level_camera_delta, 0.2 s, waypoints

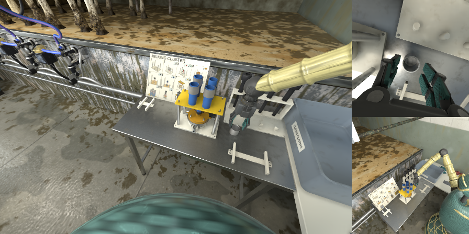R 334 546 485, 0 100 0, 94 0 -35, 58. Camera 623, 0 71 70, 100 0 0

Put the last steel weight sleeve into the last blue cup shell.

R501509501
